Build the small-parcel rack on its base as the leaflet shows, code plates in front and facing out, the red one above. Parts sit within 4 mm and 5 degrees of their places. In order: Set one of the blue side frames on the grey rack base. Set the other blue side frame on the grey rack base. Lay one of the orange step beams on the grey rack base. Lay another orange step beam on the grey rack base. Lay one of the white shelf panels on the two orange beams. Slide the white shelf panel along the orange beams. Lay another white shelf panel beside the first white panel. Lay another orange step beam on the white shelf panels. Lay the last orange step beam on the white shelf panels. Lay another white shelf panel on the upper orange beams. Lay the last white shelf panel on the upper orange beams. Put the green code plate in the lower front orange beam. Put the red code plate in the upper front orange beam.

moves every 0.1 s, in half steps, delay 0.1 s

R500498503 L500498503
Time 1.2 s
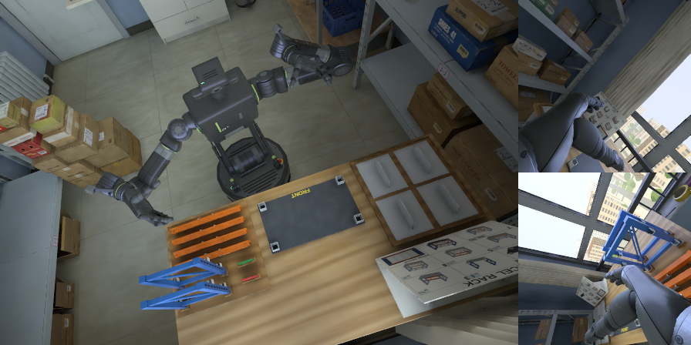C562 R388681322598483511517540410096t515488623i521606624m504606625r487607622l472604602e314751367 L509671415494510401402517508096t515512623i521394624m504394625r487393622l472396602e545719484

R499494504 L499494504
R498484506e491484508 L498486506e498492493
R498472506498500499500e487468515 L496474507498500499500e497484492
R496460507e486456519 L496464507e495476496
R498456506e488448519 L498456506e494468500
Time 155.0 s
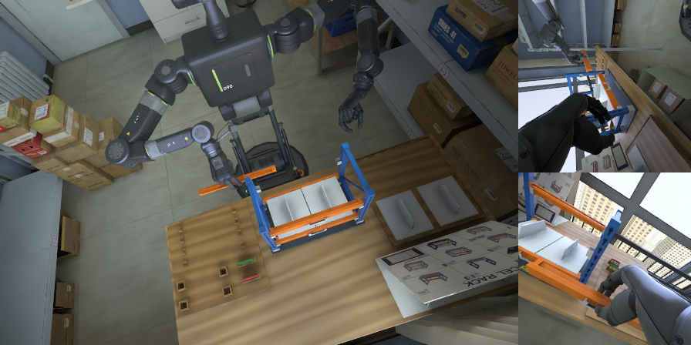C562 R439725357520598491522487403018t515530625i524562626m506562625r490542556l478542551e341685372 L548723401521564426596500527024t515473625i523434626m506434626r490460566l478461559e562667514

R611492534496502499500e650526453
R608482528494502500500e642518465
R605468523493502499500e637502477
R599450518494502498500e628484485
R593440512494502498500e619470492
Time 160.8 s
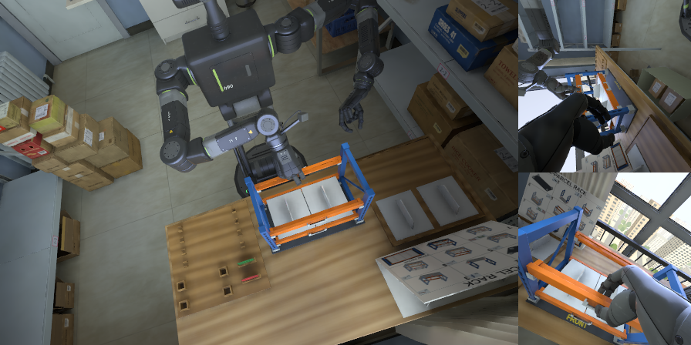C562 R494710351516599504527500404018t515529624i524561626m506562625r490542556l478542551e401674359 L548723401521564426596501527024t515473625i523434626m506434626r490460566l478461559e563666514

R496502499
R497508497
R497512497
R498510499
hold
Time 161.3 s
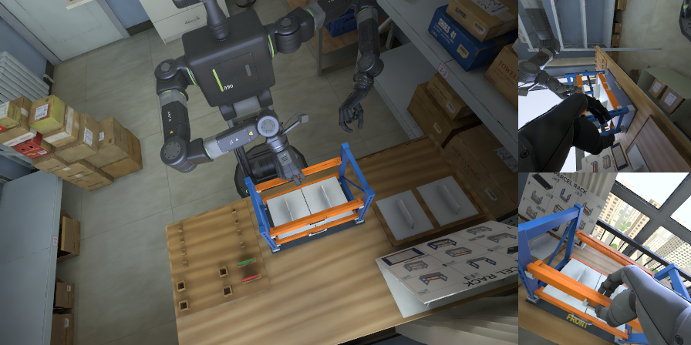C562 R494712351516599504527500404018t515529624i524561626m506562625r490542556l478542551e401675359 L548723401521564426596501527024t515473625i523434626m506434626r490460566l478461559e563666514

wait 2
R498500499t500506499i500497499m500498499
Rt501500500i500499500m500499500
Rt500499500i500501500m500501500
Rt500499500i500502500m500502500
Rt500499500i500503500m500503500
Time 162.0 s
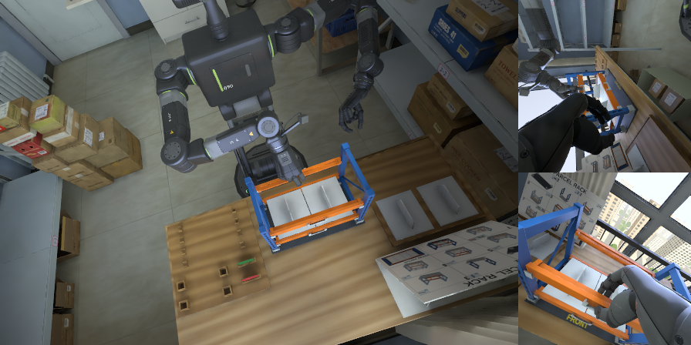C562 R494712351516599504527499404021t515527624i524562626m506562625r490542556l478542551e401676359 L548723401521564426596501527024t515473625i523434626m506434626r490460566l478461559e563666514

Rt500498500i500503500m500503500
Rt500495500i500507500m500506500r500499502l500499501
Rt500496500r500498506l501497503
Rt500499500l501498505
Rt500501500i500501500l500500504
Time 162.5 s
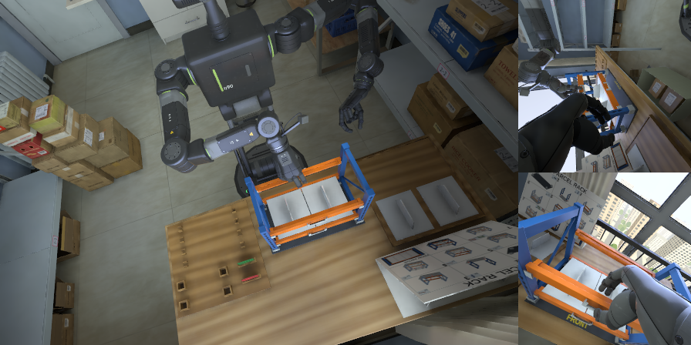C562 R494712351516599504527499404032t515522624i524570626m506569625r490541560l478539554e401676359 L548723401521564426596501527024t515473625i523434626m506434626r490460566l478461559e563666514

Rr500500502l500499503
Rr500500502l500500502
R497494500r500500502
R497490500r500500502l501500502
R496480499499498502500r500500502
R491468498499496502500
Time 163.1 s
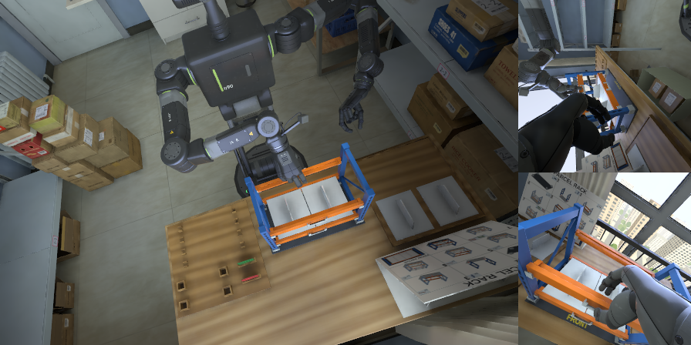C562 R494712351516599504527499404032t515523624i524570626m506570625r490540564l478539558e401675359 L548723401521564426596501527024t515473625i523434626m506434626r490460566l478461559e563666514

R479454500499492504500
R462444501498486509500e474458493
R439434500494478513500
R419428498490470518500
R402428499489464522500
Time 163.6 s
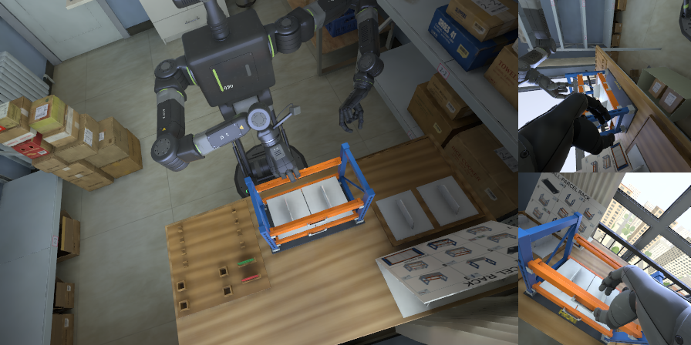C562 R487700351510599503537499407032t515523624i524570626m506570625r490540566l479539559e395667357 L548723401521564426596501527024t515473625i523434626m506434626r490460566l478461559e563666514

R391430500487460523500
R382438501485458524500
R377448501483458522500
R373462503482456524500e380480525
R368478501480456523500e369492537
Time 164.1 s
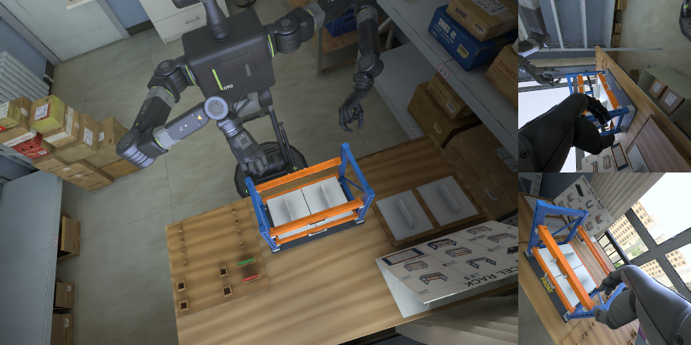C562 R459684351492599490566498425032t515523624i524570626m506570625r490540566l479539559e371658359 L548723401521564426596501527024t515473625i523434626m506434626r490460566l478461559e563666514

R365490502479458518500
R363498502478458516500
R364510503477458514500
R368522501475456513500
R377540501474456512500
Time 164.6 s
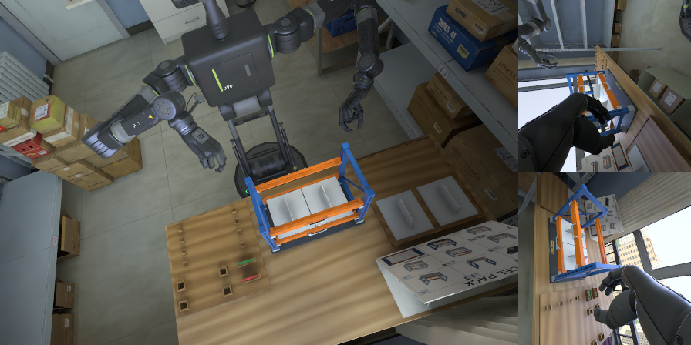C562 R425681351485593466589498455032t515523624i524570626m506570625r490540566l479539559e336661374 L548723401521564426596501527024t515473625i523434626m506434626r490460566l478461559e562667514

R385558500472458510500
R395578501472458507500
R404592501475458504500
R415592500476460503500e450478653
R429578499479468500500
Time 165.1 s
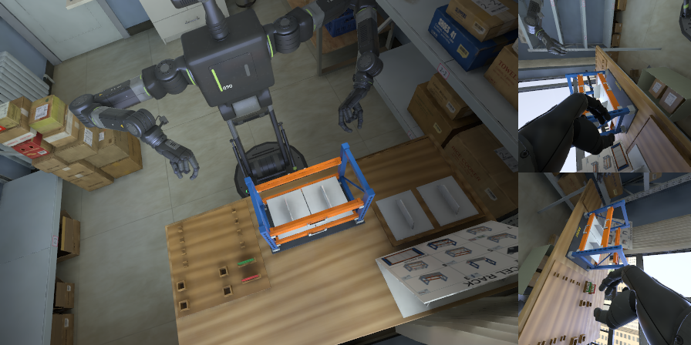C562 R397697351496581441600499492032t515523624i524570626m506570625r490540566l479539559e307665415 L548723401521564426596501527024t515473625i523434626m506434626r490460566l478461559e562667514

R440564495480472498500
R443564495482474500500e495496557
R444562494482476500500e496518547
R447558496483476498500e497536540
R457548497486480498500
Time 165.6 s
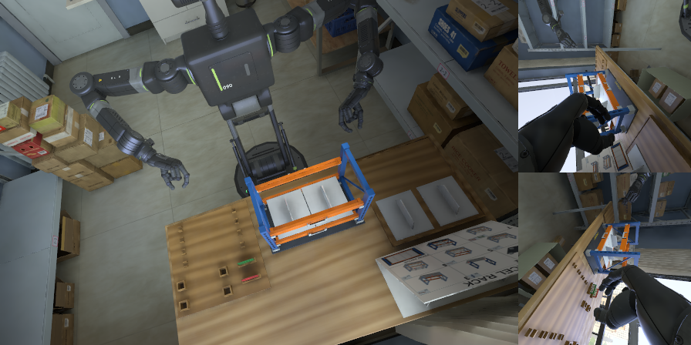C562 R381715351513569429599500517032t515523624i524570626m506570625r490540566l479539559e304663436 L548723401521564426596500527024t515473625i523434626m506434626r490460566l478461559e563666513

R472532499490484499500
R486518498
R497506497500496500500
R501500498
hold
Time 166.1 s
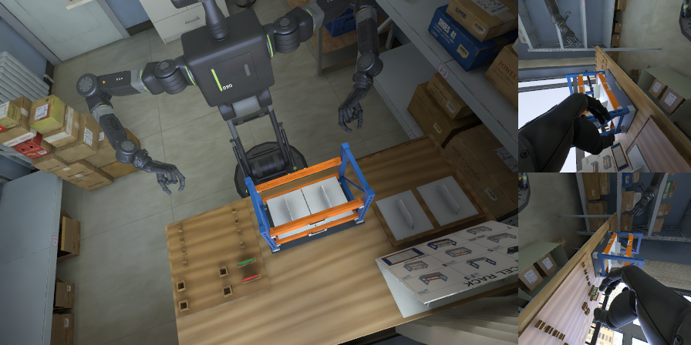C562 R375722351521564426596500528032t515523624i524570626m506570625r490540566l479539559e304669440 L548723401521564426596500527024t515473625i523434626m506434626r490460566l478461559e563666513

hold
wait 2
R503500497
hold
R503500497
hold
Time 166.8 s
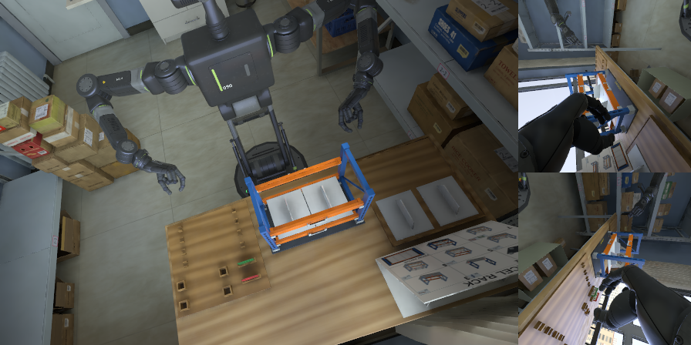C562 R375722351522564426596500528032t515523624i524570626m506570625r490540566l479539559e304669440 L548723401521564426596500527024t515473625i523434626m506434626r490460566l478461559e563666513

hold
B501502500
B502510500
B505522501
B508533502
B510543502
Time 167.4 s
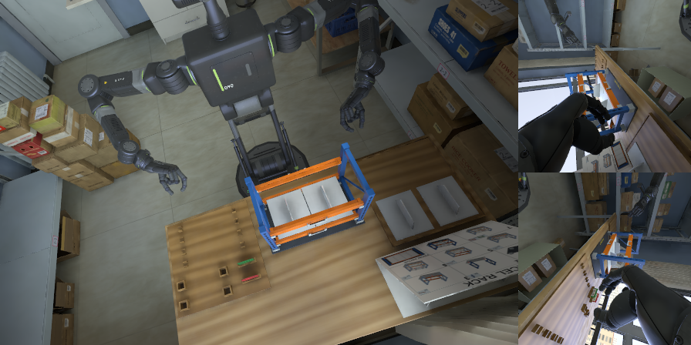C562 R378723351522564426596499528032t515523624i524570626m506570625r490540566l479539559e308669440 L551722401521564426596500527024t515473625i523434626m506434626r490460566l478461559e567667514

B512550502
B513556502
B514558503
B514557503
B513554503
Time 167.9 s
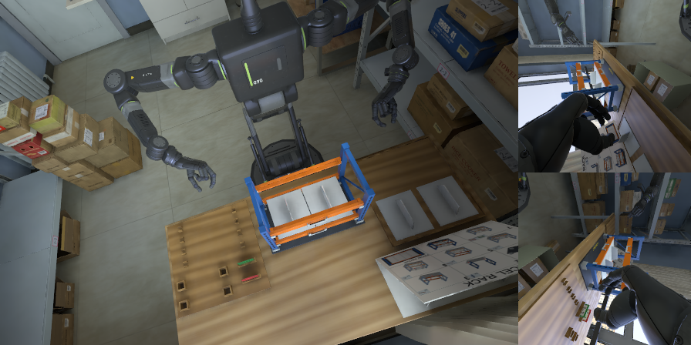C562 R409722352522564427596500529032t515523624i524570626m506570625r490540566l479539559e337668440 L581723403521564426596501528024t515473625i523434626m506434626r490460566l478461559e595667516

B511549502
B509541502
B507531501
B505520501
B502508500
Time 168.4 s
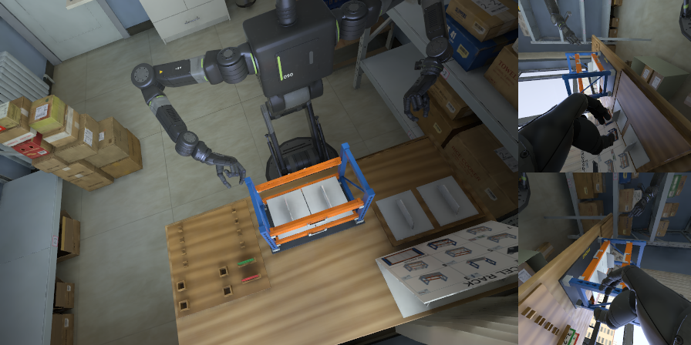C562 R436722353523564427596500530032t515523624i524570626m506570625r490540566l479539559e362669441 L608723406522564427596501529024t515473625i523434626m506434626r490460566l478461559e619666519

hold
hold
hold
hold
hold
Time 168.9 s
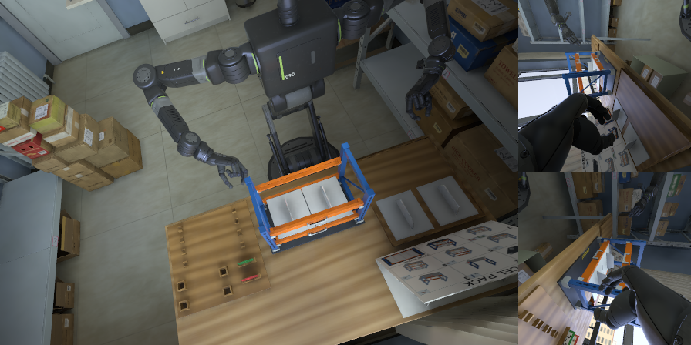C562 R436722353523564427596499529032t515523624i524570626m506570625r490540566l479539559e364669441 L608722406522564427596500529024t515473625i523434626m506434626r490460566l478461559e621666519

hold
hold
hold
hold
Le500490500
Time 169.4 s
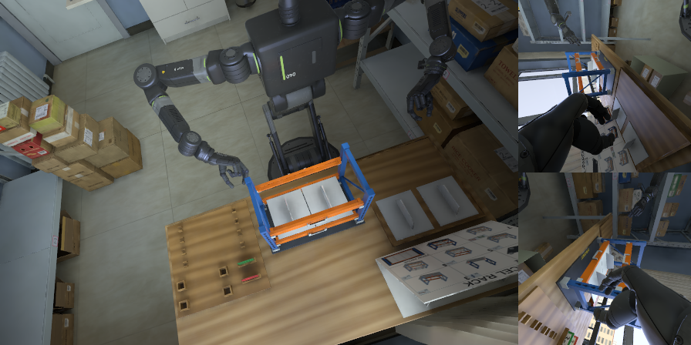C562 R437722353523564427596500530032t515523624i524570626m506570625r490540566l479539559e364669441 L609723406522564427596500529024t515473625i523434626m506434626r490460566l478461559e621667519

Le502480494
Le504476493
Le504472493
Le504470493
Le504474490
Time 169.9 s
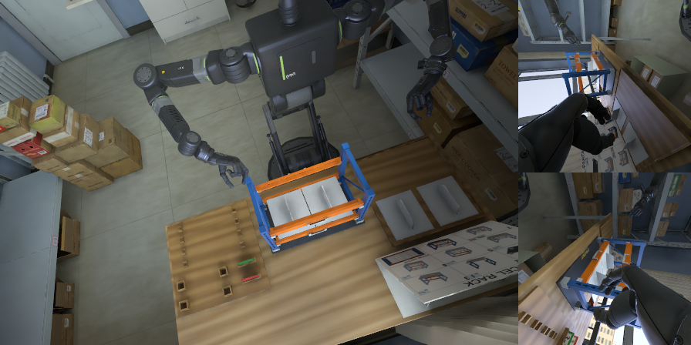C562 R437722353523564427596500530032t515523624i524570626m506570625r490540566l479539559e364668441 L609723406522564427596500529024t515473625i523434626m506434626r490460566l478461559e622662517

hold
hold
hold
L498500485
L492500469
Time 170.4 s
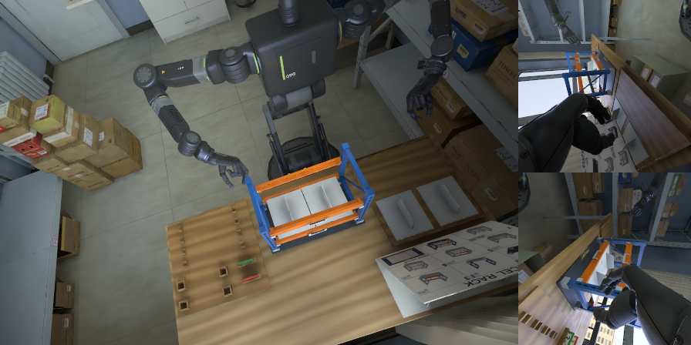C562 R437722353523564427595500530032t515523624i524570626m506570625r490540566l479539559e364668441 L609723406522564427596500529024t515473625i523434626m506434626r490460566l478461559e623659516

L487502446
L482502423
L473502397
L468504379
L465508371
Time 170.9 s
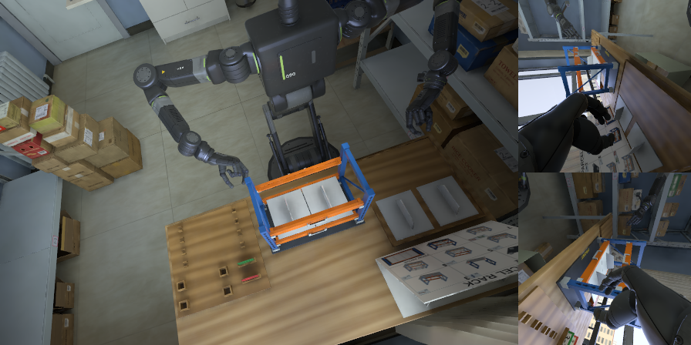C562 R437722353523564427596500530032t515523624i524570626m506570625r490540566l479539559e364668440 L604724388522564427596500529024t515473625i523434626m506434626r490460566l478461559e630663502

L466514369
L466524372
L466532372
L468542376
L470550380
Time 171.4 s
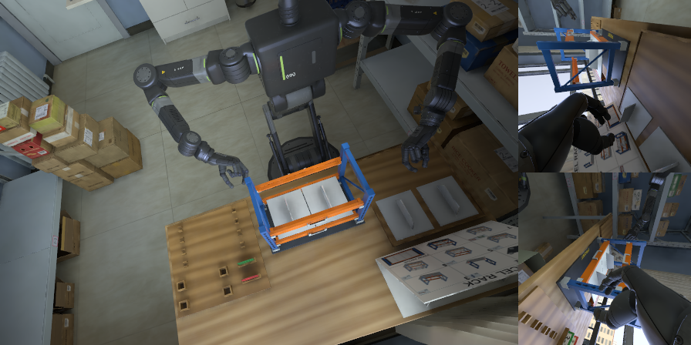C562 R437722353523564427596500530032t515523624i524570626m506570625r490540566l479539559e364668441 L595730355522565427596501529024t515473625i523434626m506434626r490460566l478461559e633682470

L470556386
L473556397
L479550418
L485540439
L493528465
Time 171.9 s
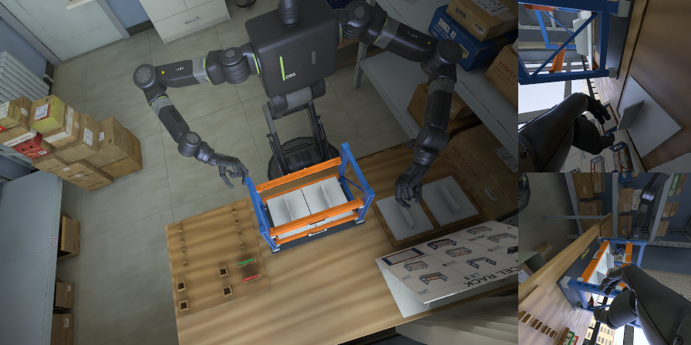C562 R437722352523564427596500530032t515523624i524570626m506570625r490540566l479539559e364668441 L587743330522565427596501529024t515473625i523434626m506434626r490460566l478461559e623695444

L499518483
L501510496
hold
hold
hold
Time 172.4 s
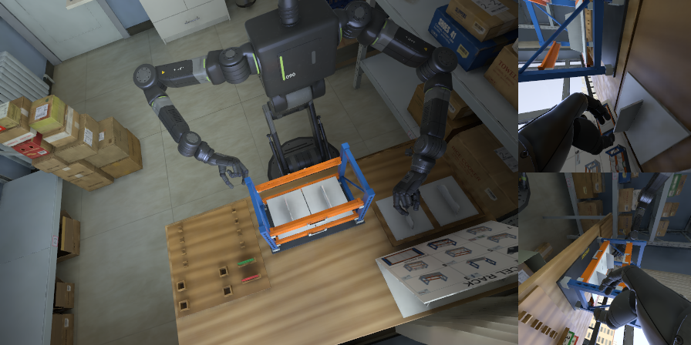C562 R437722352523564427596500530032t515523624i524570626m506570625r490540566l479539559e364668441 L586747326522564427596500529024t515473625i523434626m506434626r490460566l478461559e620698439

hold
hold
L503498503
hold
L503498503
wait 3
L500510503501502498500
L499522504
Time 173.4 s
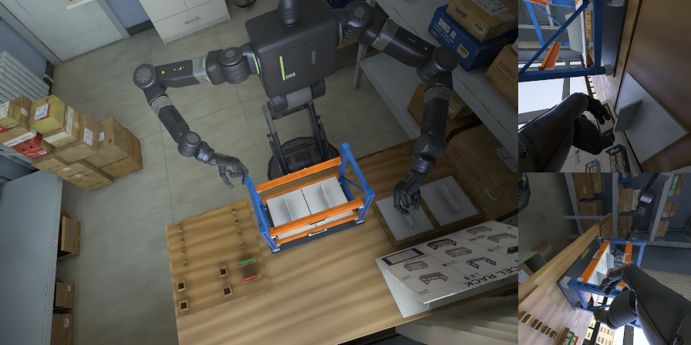C562 R437722352523564427595500530032t515523624i524570626m506570625r490540566l479539559e364668441 L587746326522564427596500529024t515473625i523434626m506434626r490460566l478461559e620698439

L499534504500502500500e494512498
L500536503
L502532501
L500522500
hold
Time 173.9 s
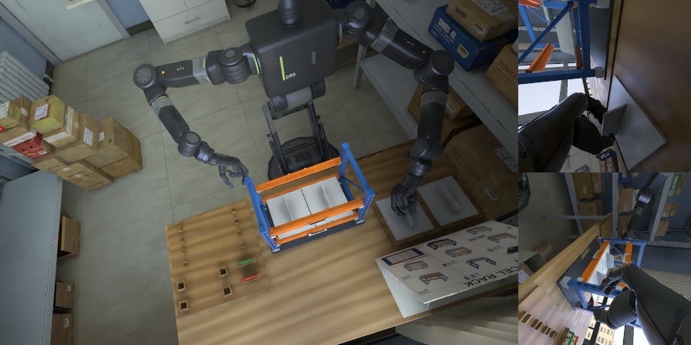C562 R437722352523564427595500530032t515523624i524570626m506570625r490540566l479539559e364669441 L586755327521564427596500528024t515473625i523434626m506434626r490460566l478461559e619701439

L500502500
hold
L502500501
hold
Lt500494500i501506500m500506500
hold
Lt500495500i500506500m500506500
